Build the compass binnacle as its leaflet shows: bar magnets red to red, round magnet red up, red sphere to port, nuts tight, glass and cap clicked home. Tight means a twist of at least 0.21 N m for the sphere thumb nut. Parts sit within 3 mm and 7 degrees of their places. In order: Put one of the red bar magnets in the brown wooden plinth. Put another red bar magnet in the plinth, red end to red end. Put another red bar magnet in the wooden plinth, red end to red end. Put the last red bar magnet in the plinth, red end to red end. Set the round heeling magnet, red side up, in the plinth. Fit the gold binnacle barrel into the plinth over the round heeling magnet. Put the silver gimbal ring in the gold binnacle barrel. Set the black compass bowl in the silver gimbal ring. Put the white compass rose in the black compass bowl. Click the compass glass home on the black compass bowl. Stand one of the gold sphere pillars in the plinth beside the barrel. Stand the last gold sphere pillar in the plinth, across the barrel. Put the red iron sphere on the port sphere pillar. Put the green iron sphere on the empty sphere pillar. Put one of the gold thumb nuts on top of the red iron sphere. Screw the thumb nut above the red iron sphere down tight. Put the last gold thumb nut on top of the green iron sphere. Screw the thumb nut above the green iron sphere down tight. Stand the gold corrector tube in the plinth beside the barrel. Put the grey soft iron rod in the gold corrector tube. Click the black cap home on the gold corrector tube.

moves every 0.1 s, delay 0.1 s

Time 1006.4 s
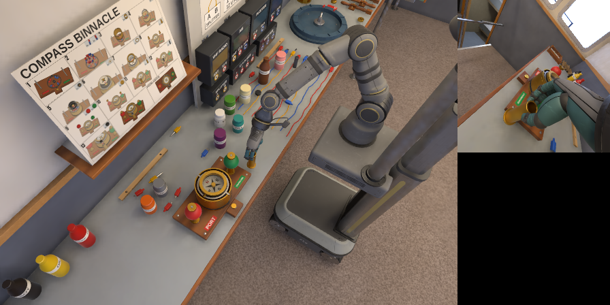C558 R525736398499600497445497417020t513523604i520555605m505555606e601648446

R484498432493498499500
R485498431494496496500i498492497m500490496
R485497432496495495500t501518494i498491497
R480499440500496496500
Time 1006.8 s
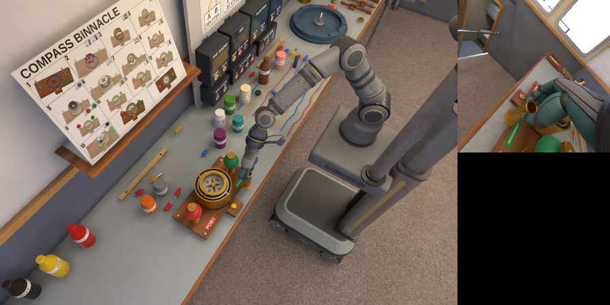C558 R520735376502600490447493416019t514523604i520555605m505554605e592653440

R476502451504499499500
R472506466508502502500
R473508479509504505500
R480506489507504505500
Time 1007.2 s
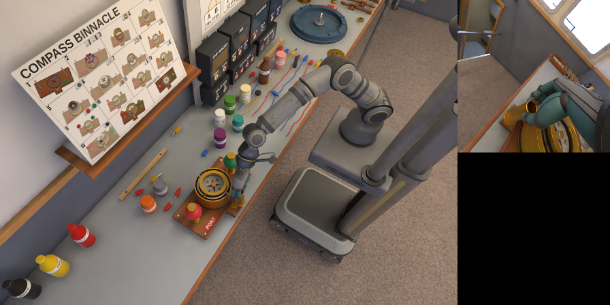C558 R512737361504600495448498415019t514523604i520555605m505554605e584660427

hold
Rt500518494
hold
hold
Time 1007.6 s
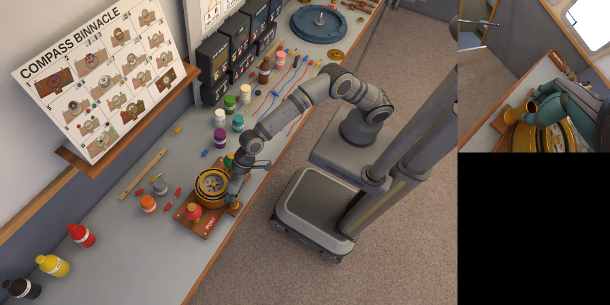C558 R509738359500600500446500416019t513523604i520555605m505554605e583663421

hold
R500500501
R500502501
R500504502
R500504502
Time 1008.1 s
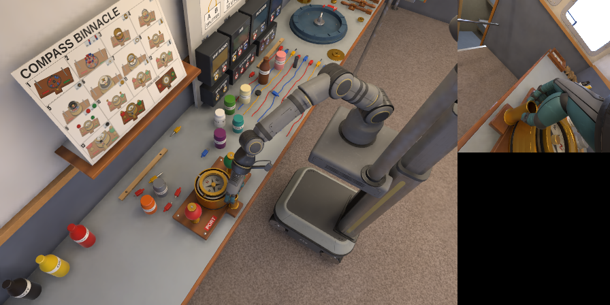C558 R508738359500600500445500416019t513523604i520555605m505554605e583663421

R500504501
R500504501
R501504501
R501504501
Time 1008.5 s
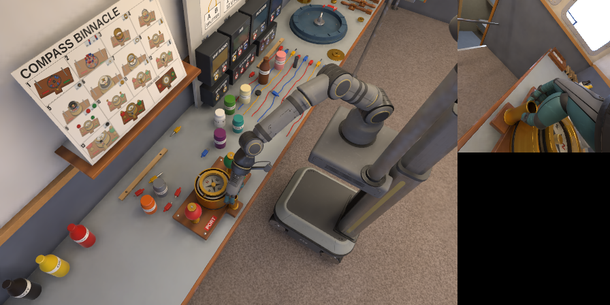C558 R508740359500600500445500416019t513523604i520555605m505554605e582664421

R501505501t499518494
R500505501
hold
R500501501
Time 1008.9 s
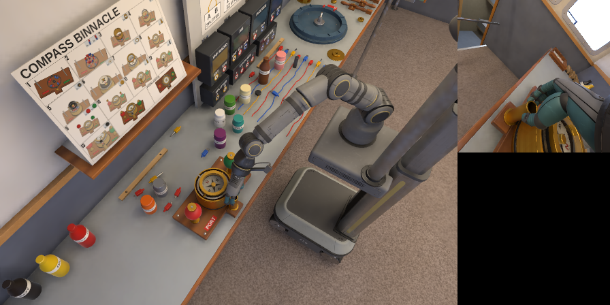C558 R508742359500600500445500416019t512523604i520555605m505555605e582664421

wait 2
R500501501t500509498i500496499m500495498
Rt500501500i500500501m500499500
Rt500499500i500501500m500501500
Rt500499500i500502500m500502500
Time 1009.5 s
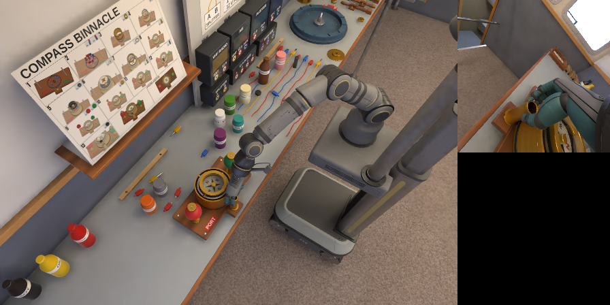C558 R508742359500600500445500416020t512522604i520555605m505555605e581665421

Rt500499500i500502500m500503500
Rt500498500i500503500m500503500
Rt500494500i500506500m500507500
Rt501494500
